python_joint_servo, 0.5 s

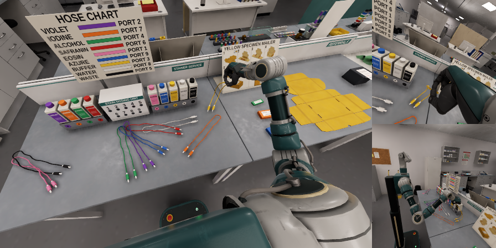R joints 19 41 9 107 47 -76 14, 575 -338 1093, 24 21 -95, 97 -9 22, 0, tips 18 38 107, 19 51 108, 7 46 62, -10 43 55, -22 42 50. Torso joints 802. Base. Head -15 56. Camera 122 -24 1511, 54 -14 -83, -26 -97 0
arm.servo_j([0.336, 0.716, 0.162, 1.863, 0.827, -1.329, 0.242])
arm.gripper.move(0.000)
arm.move_thumb(0.018, 0.038, 0.107)
arm.move_index(0.019, 0.051, 0.108)
arm.move_middle(0.007, 0.046, 0.062)
arm.move_ring(-0.010, 0.043, 0.055)
arm.move_little(-0.022, 0.042, 0.050)
torso.move(0.802)
base.move(0.000, 0.000, 0.000)
head.move(-0.262, 0.978)

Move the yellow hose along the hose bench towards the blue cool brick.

arm.servo_j([-0.007, 0.688, 0.339, 2.001, 0.897, -1.284, 0.142])
arm.move_thumb(0.019, 0.048, 0.101)
arm.move_index(0.021, 0.042, 0.102)
arm.move_middle(0.006, 0.045, 0.062)
arm.move_ring(-0.010, 0.043, 0.056)
arm.move_little(-0.021, 0.041, 0.051)
